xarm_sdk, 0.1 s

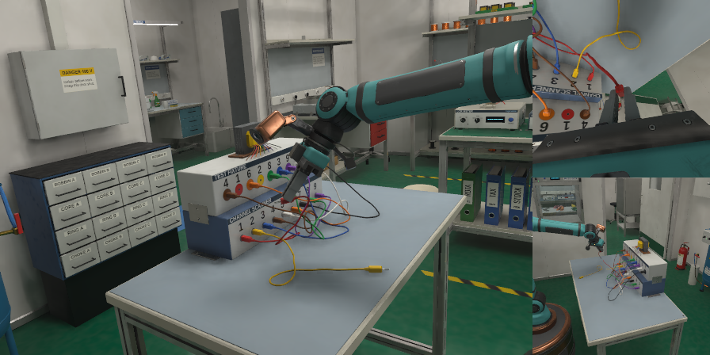R 583 114 185, 35 46 -81, -79 62 1, 12. Camera -41 804 481, 68 -68 -26, -72 -69 -9
arm.set_servo_cartesian([583.0, 114.4, 185.3, 179.3, 35.7, -128.5])
arm.set_gripper_position(89)

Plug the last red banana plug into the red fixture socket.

arm.set_servo_cartesian([614.0, 98.0, 199.2, 180.6, 35.8, -150.2])
arm.set_gripper_position(0)
